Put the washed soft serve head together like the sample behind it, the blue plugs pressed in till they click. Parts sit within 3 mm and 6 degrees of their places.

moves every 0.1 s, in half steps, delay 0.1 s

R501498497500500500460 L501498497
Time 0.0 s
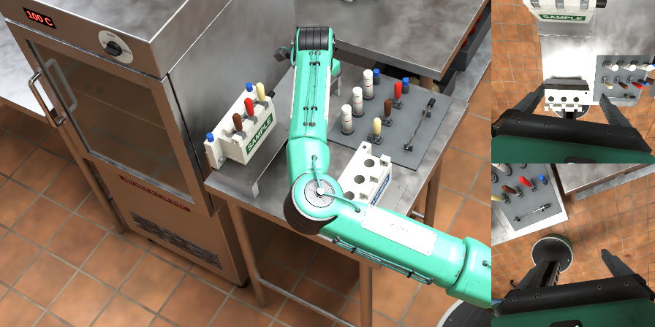C553 R619816566500600501565500576110e710780573 L501816520499600500565501576110e494776427

R488502496500500500460 L497490492
R468510495500498500460e465488513 L494476487
R440518491500498500465e441474519 L479470468505500504500
R414526489500496500500 L460478442510500512500
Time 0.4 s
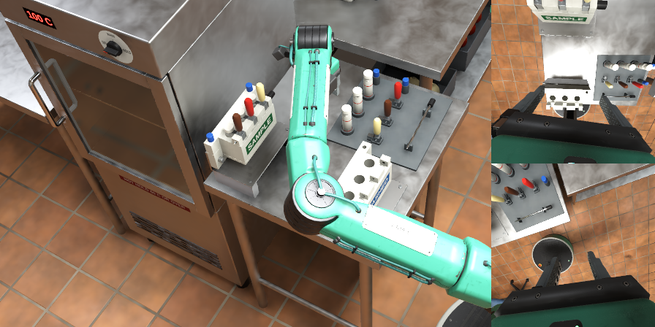C553 R614818566500600500564500577047e707779574 L500813519499600500565501576110e494775426

R399530487 L443488420515500516500
R392534484501494502500 L435494411516500518500
R391534487501494502500 L435496411516500518500e482510388
R394534490501494502500e386468507 L438498412515500519500e489512388
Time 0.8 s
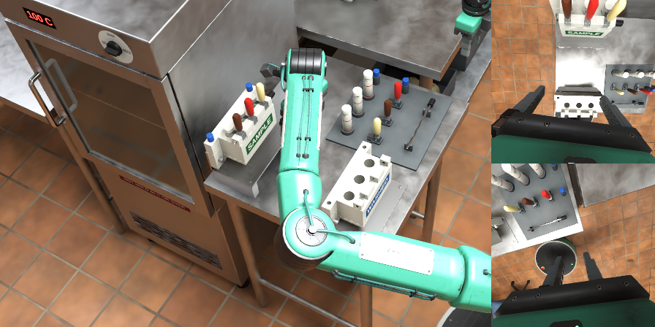C553 R593825564500600500561500579041e688770578 L488811503488599510565500576110e489775408

R395534492500496500500e382474502 L437498410515500519500e494520387
R395536489500496500500e383486500 L436498408515500519500e495528389
R393536489501496502500e384496497 L436496408516500518500e503530391
R394534490501494502500e386502493 L437496410516500518500e510534394
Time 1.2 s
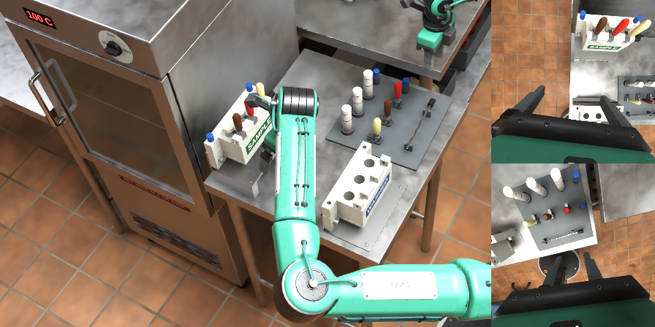C553 R571832562501600500559499581041e665765579 L474811485474594521565501576110e487779384

R395534492e386510490 L437496410515500519500e516536396
R394534490499496503500e388516485 L438496412515500519500e520536399
R394534490501494502500e387522480 L439496413515500519500
R395534492501494502500e391526475 L439496413515500519500
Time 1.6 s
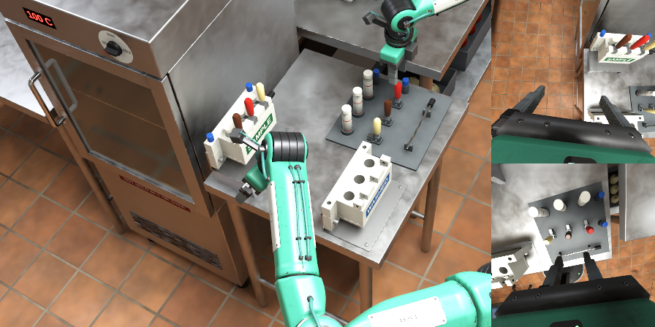C553 R548840560501600500556500583041e642766577 L460811467462587532566500576110e490786361

R396536494501494502500e393532471 L443494420514500517500
R397538493e396540468 L454496432513500516500
R410542494501496502500e407542467 L468496451509500511500
R431546497499496503500e428542473 L479496468507498507500
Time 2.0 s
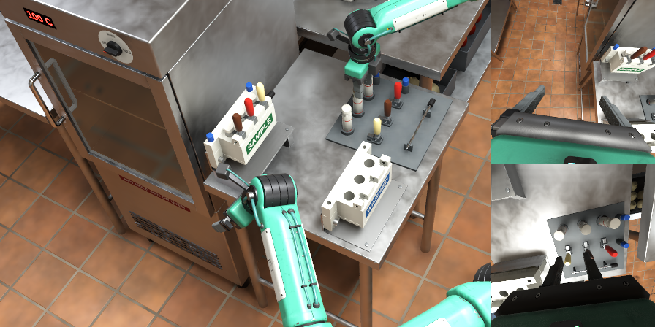C553 R526848558501600500553500585041e620773571 L449810451453578540566501575110e497794343

R461542502499496503500 L490494485
R485534503 L498496494
R499518503
hold
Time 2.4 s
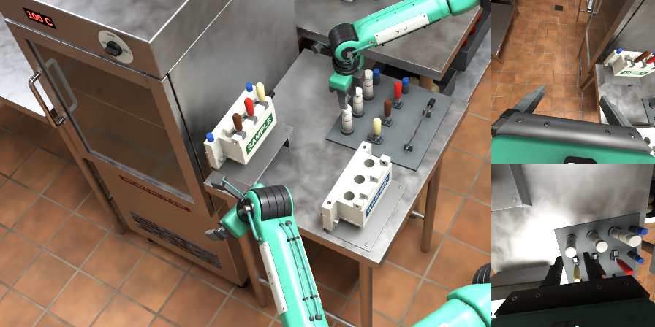C553 R518857558500600500551500586041e610779568 L446810448451577542565500576110e499797339

hold
R503498501
hold
hold
R504498500 L506496501
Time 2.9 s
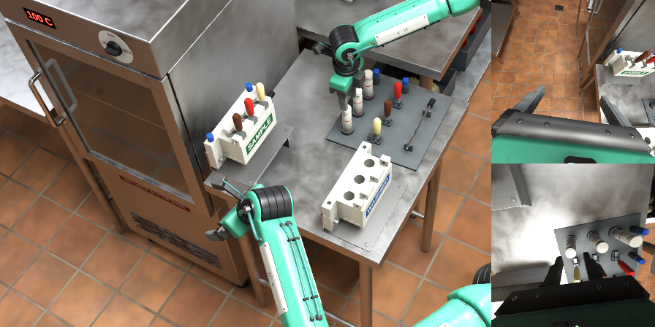C553 R518857558500600500551500586041e609780568 L446810448451577542565500576110e499797339

R507496500 L508496502
hold
L506496501
L503496501
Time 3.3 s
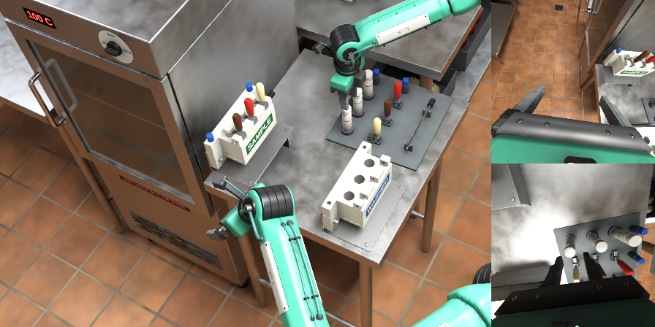C553 R519857558500600500551500586041e610780568 L447810448451577542565500576110e499797339

hold
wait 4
R498514497
R492530495502498499500
R494544494
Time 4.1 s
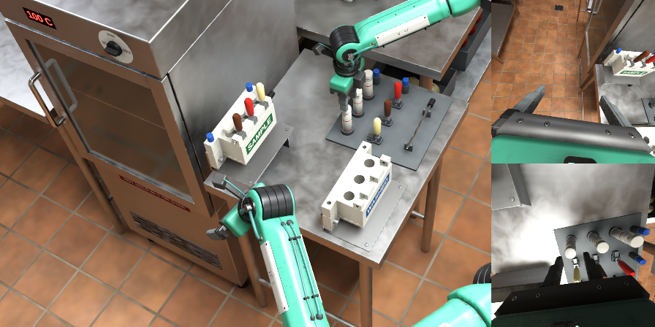C553 R518859558500600500551500586041e609780568 L447809448451577542565500576110e499797339

R498544497
R502536499
R503524501
hold
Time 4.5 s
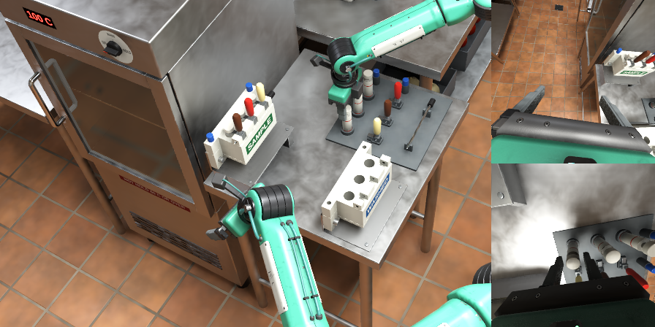C553 R517867557500600500550499587041e607785568 L446810448451577542565500576110e499797339

R503502501
hold
R504498500501500502460
hold
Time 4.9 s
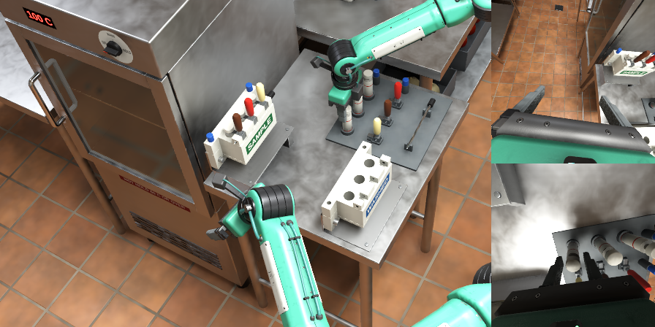C553 R517868557500600501550499586039e606786568 L447810448451577542565500576110e499797339

hold
R503498501
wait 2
R502476499
R502452496
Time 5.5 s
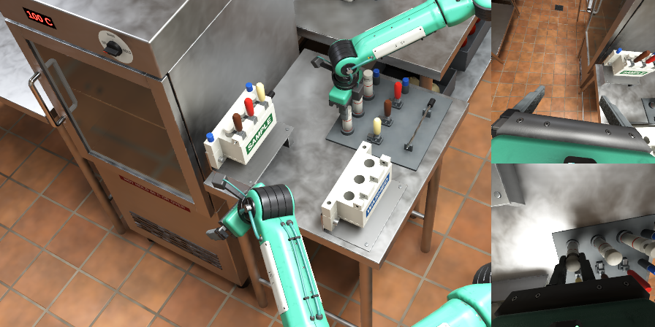C553 R517868557500600501550499586025e607786568 L446810448451577542565500576110e499797339

R501424483e502462489
R500410464e498452482
R498408442500502500500e493448474
R496422424
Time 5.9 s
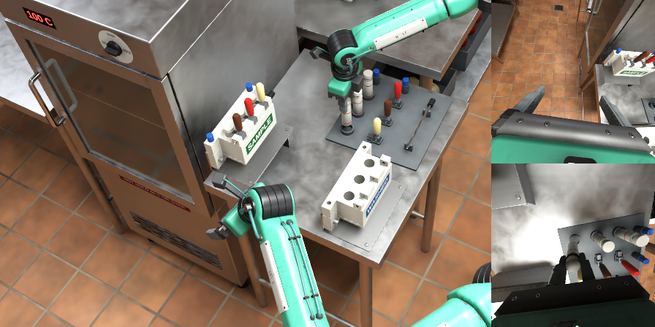C553 R517855554500600501550499586025e608778566 L447809448451577542565500576110e499796339

R495438408499502498500
R495448401
R495460396498502501500
R495464393498502501500e469474456
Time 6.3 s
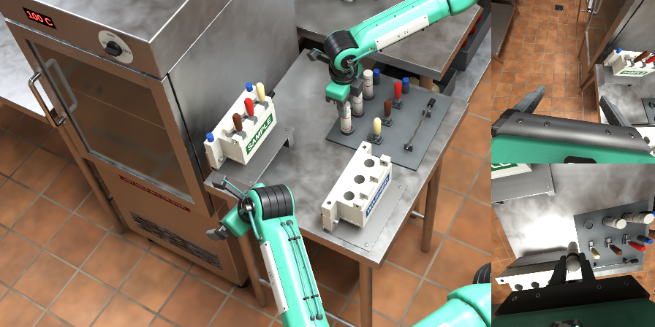C553 R515841536501600501551499586025e605770560 L446810448451577542565500576110e499796339

R494470392e466474451
R493472390e463478447
R493476390498502501500e462482446
R494476392
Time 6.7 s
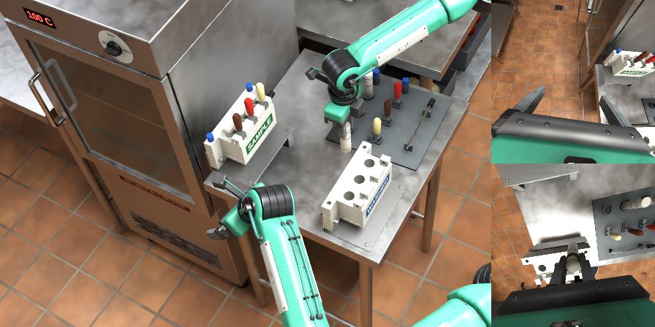C553 R514835513500600501552499585025e598764550 L447809448451577542565500576110e499796339

R495476393
R497484400500502500500
R497498418
R498512442
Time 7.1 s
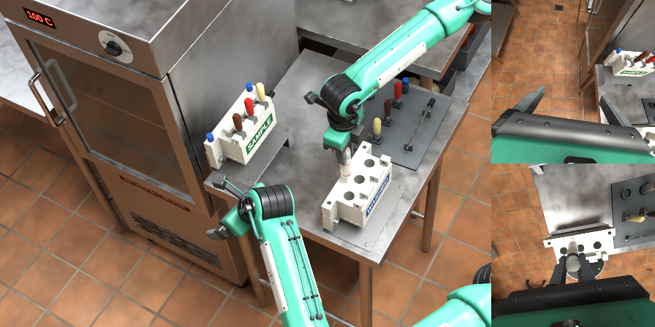C553 R512831491500600500553500585025e592760539 L447810448451577542565500576110e499796339

R501522468
R502522489
R504514500
hold
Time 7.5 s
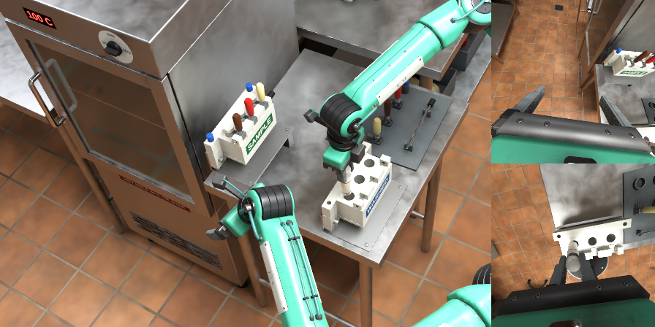C553 R511835483500600500554500584025e588762534 L446810448451577542565500576110e499796339

hold
hold
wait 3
R507504500e498500497
R512510500e499500498
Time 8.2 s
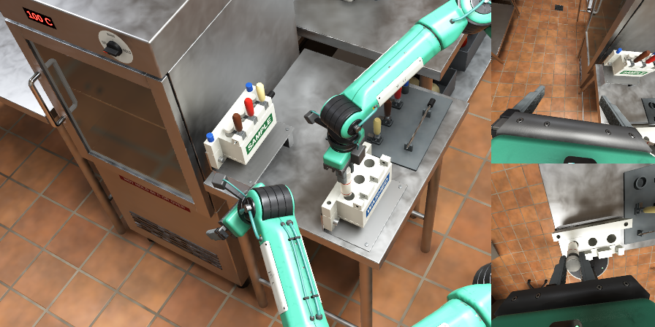C553 R511836483500600500554500584025e588762534 L446810448451577542565500576110e499796339

R512514500
R510516501501498502500
R506522501
R504530500
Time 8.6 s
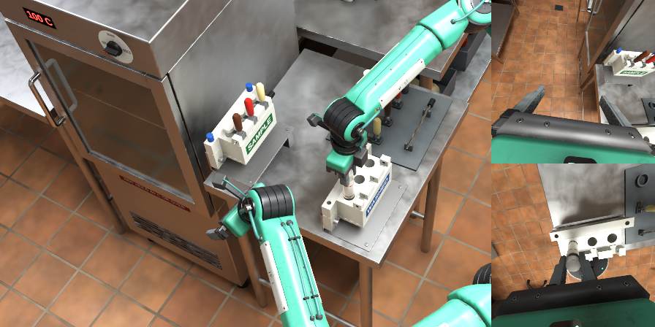C553 R513839483500600501553499585025e588762535 L447810448451577542565500576110e499796339

R504544500
R504556500
R503558501
R503550501e485524495
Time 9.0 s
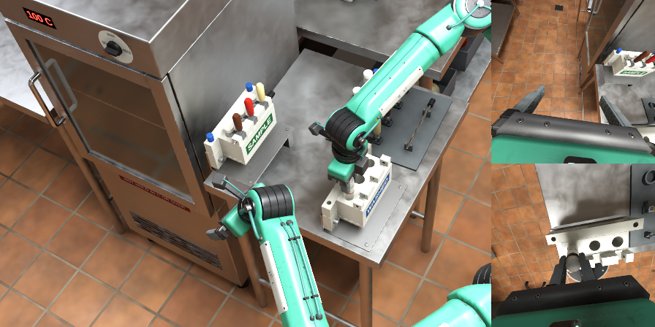C553 R513848483500600501553500585025e586766536 L446810448451577542565500576110e499796339

R503534501
R504520500
R504510500
R503502501
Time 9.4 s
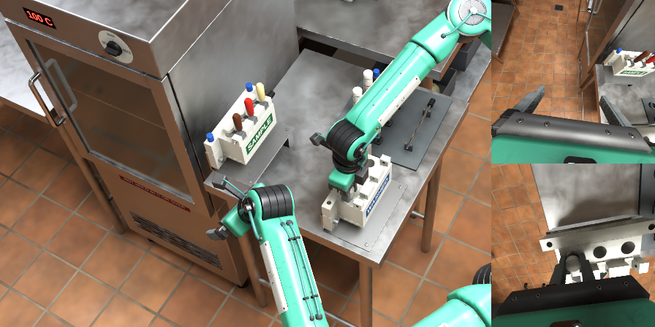C553 R513857483500600501553500585025e584770535 L446810448451577542565500576110e499796339

hold
hold
R503500501500500500516
hold
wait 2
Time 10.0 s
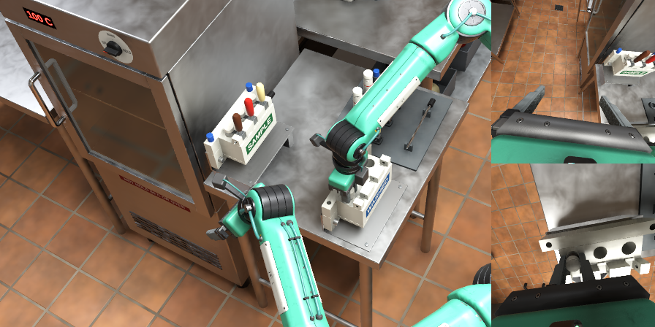C553 R513857483500600501553499585025e584770535 L447810448451577542565500576110e499796339

hold
hold
hold
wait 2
R503476501
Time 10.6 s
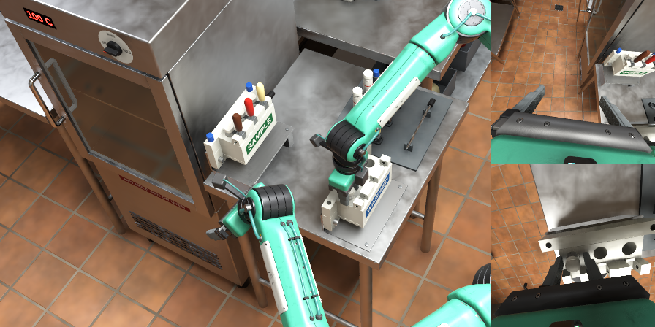C553 R513857483500600501553500585041e584770535 L447810448451577542565500576110e499796339

R504454502
R505438511
R507438526
R510452560e531482533
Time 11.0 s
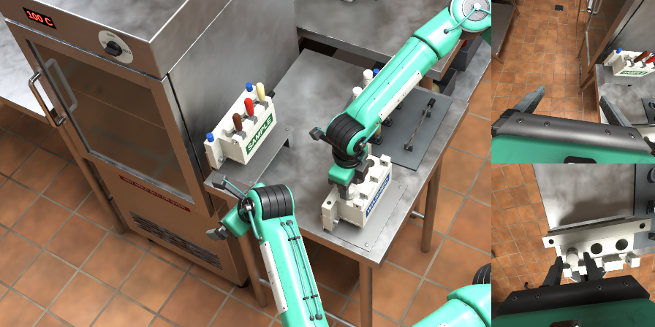C553 R513850484500600501553499585041e586767536 L446810448451577542565500576110e499796339

R516474590e539492549
R517494608498498501500e541506559
R521506613e542514561
R521510613
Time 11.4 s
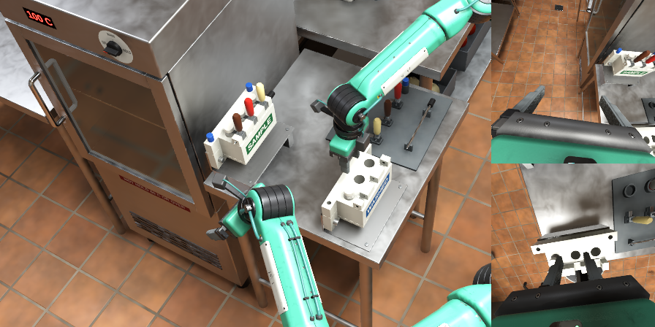C553 R515843500499600500553500585041e594764546 L447810448451577542565500576110e499796339

R520510611
R520512611502498499500
R520512611e536520544
R520512611e533520540
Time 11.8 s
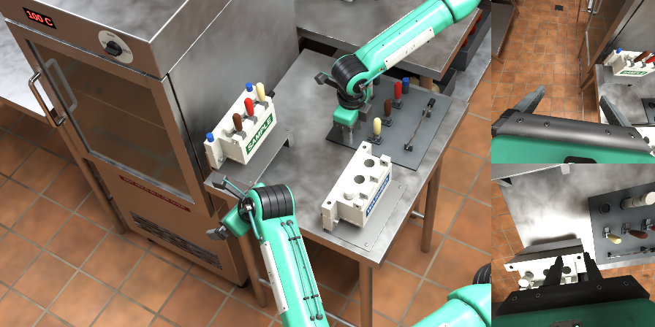C553 R519846523499600500552500586041e604768558 L447810448451577542565500576110e499797339

R520512611500500500500e534522538
R520512611e530526535
R520512611500498500500e528528532
R519514610e524530530
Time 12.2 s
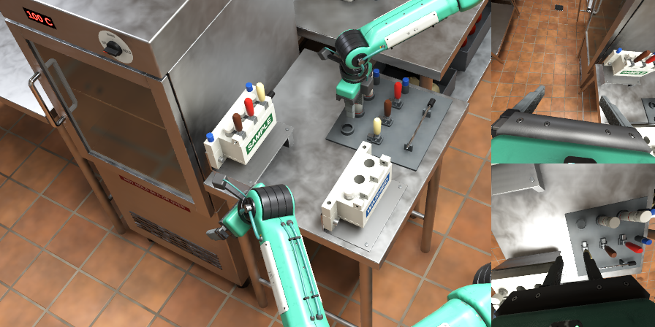C553 R522849547500600500551500586041e612772566 L447810448451577542565500576110e499797339

R518520605e521530525
R516526587
R514534565
R508532535
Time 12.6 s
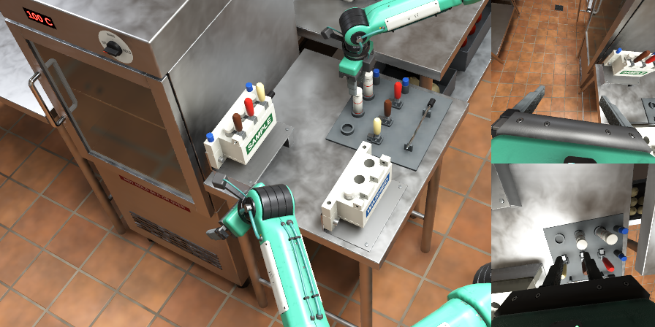C553 R525853568500600500551501586041e617778572 L447810448451577542565500576110e499797339

R506526513
R503514501
hold
hold
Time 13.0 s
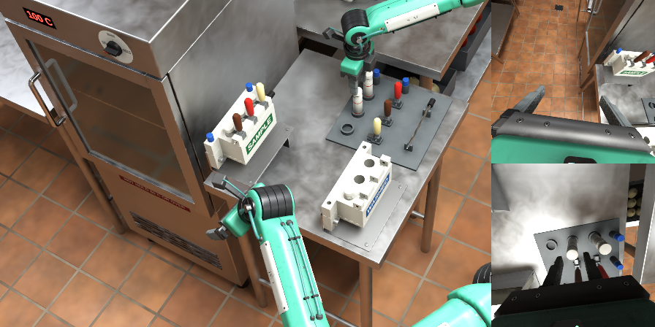C553 R526859572500600500551500586041e618781573 L446810448451577542565500576110e499797339

hold
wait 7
R502512499500498500500
R502526499
R503538498
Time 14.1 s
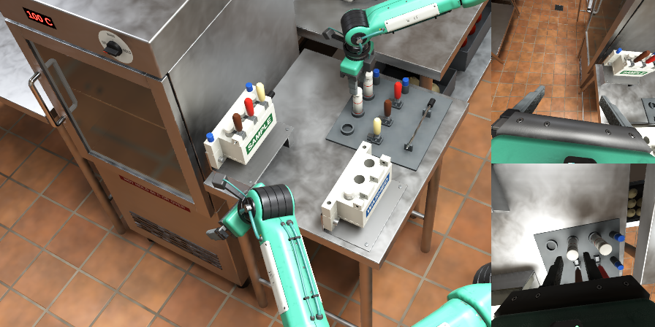C553 R526859572500600500550500586041e617782573 L447810448451577542565500576110e499797339

R504538500
R503530501
R503518501
hold
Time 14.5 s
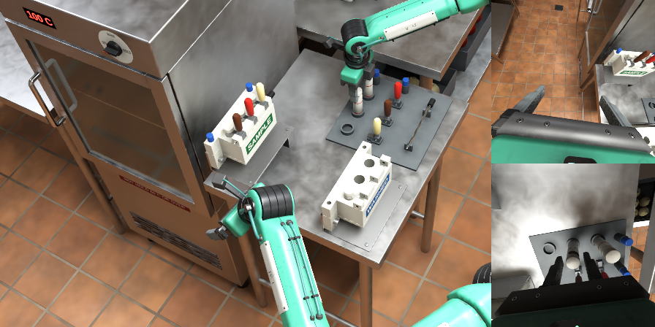C553 R526867572500600500550500587041e616786574 L446810448451577542565500576110e499797339

R503500498
R502498499500500500460
R503498501
hold
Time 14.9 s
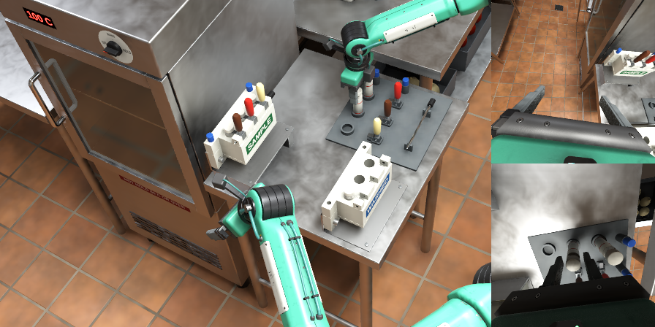C553 R526868572500600500550500587041e616786574 L447810448451577542565500576110e499797339

hold
hold
hold
R502476499
R502450496e500474493
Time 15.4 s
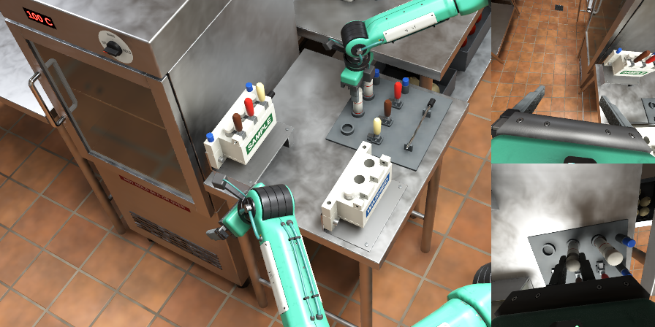C553 R526868572500600500550500587025e616786574 L446810448451577542565500576110e499797339

R501422480e501456487
R501408461
R497410437
R495422420500502500500
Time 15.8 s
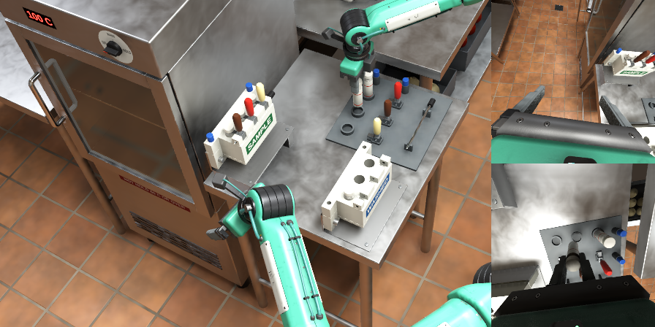C553 R525852567500600500550500587025e617778572 L447810448451577542565500576110e499796339

R495438403
R495448396e477462468
R496462391e472464464
R495468389500502500500
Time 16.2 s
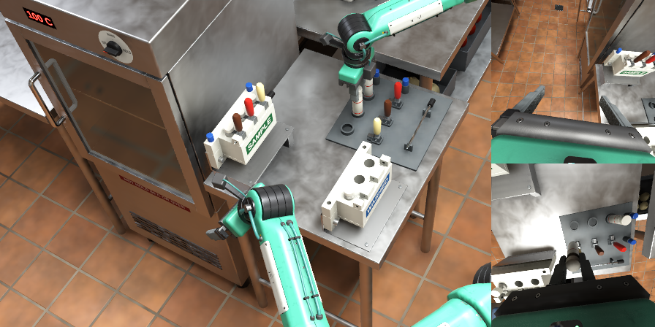C553 R524840547500600501551500586025e615769567 L446810448451577542565500576110e499796339

R495472389
R495474389
R496474388498502501500e463476455
R495476389e462476448
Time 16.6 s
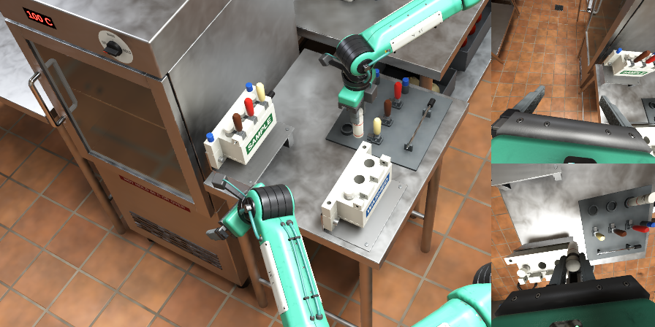C553 R522835523500600501552499586025e609763559 L446810448451577542565500576110e499796339

R495476389e461480447
R495482393e459486448
R497496414e464494456
R499512436e469502467
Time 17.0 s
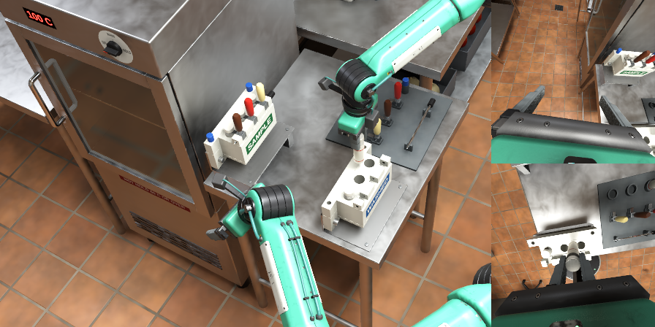C553 R521831501500600501552499585025e601757548 L446810448451577542565500576110e499796339

R502522466497502499500e477510484
R502524489
R503516501500500500500
hold
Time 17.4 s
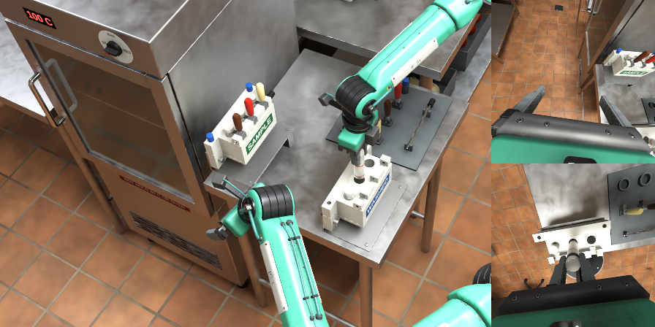C553 R520836494501600500553500585025e597758544 L446810448451577542565500576110e499796339

hold
hold
hold
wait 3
R504506500499500503500
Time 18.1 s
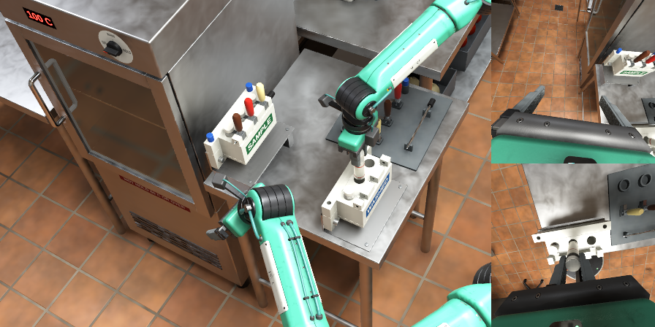C553 R520836494500600500553500585025e597758544 L446810448451577542565500576110e499796339

R506514501498502504500
R504522502
R503526501
R502540499
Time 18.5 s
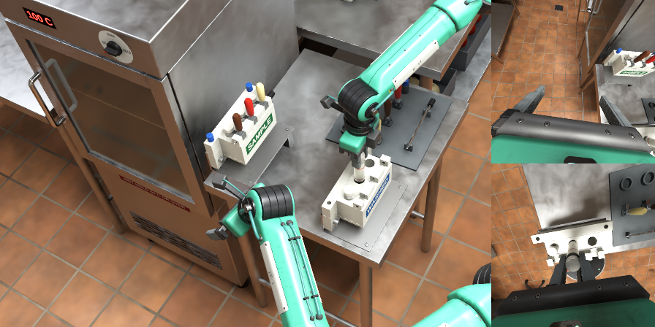C553 R520839495499600499553501585025e597759545 L447810448451577542565500576110e499796339

R503554501
R503564501e480530499
R504562500e482528498
R504544500e484522498
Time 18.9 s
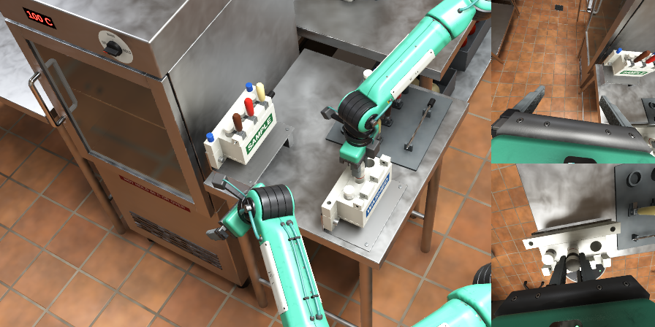C553 R520850495499600499553501585025e594764546 L446810448451577542565500576110e499796339

R504528500
R503512501
hold
hold
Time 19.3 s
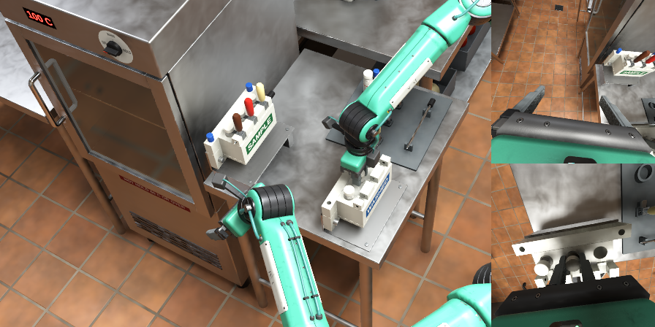C553 R520857494499600499553501585025e592767546 L447810448451577542565500576110e499796339

hold
R503500501500500500516
hold
hold
hold
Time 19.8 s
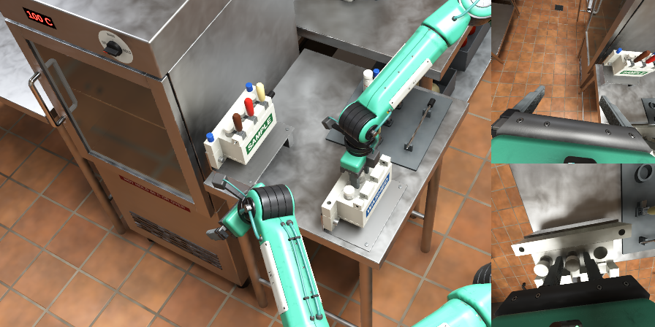C553 R520857494499600500553501585041e592767545 L446810448451577542565500576110e499796339

hold
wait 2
R503476501
R504452502
R504436514
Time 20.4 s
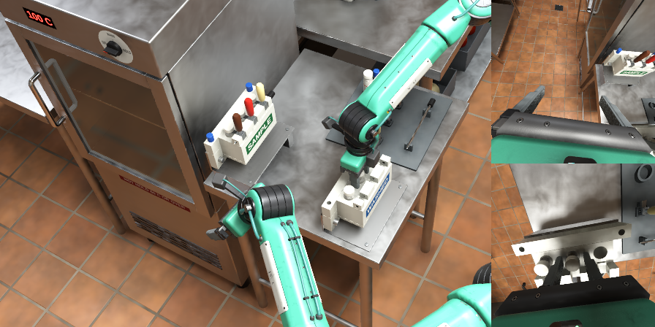C553 R520856494499600499553501585041e592767546 L446810448451577542565500576110e499796339

R508438531
R514454565500498500500e537486531
R518474593e545496544
R520494611e546510553
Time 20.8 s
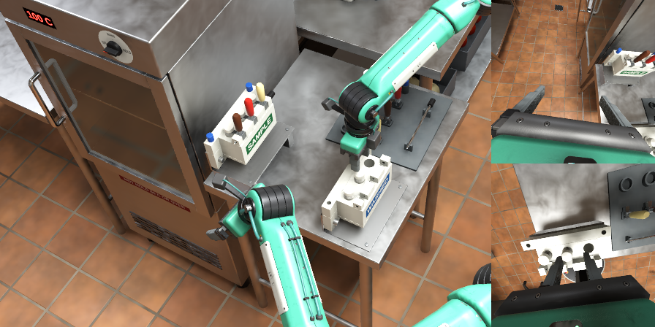C553 R521844501499600500553501585041e599762549 L447810448451577542565500576110e499796339

R522506615e545520554
R522512615e543524551
R522512615502498499500e541524545
R520512616e539524542
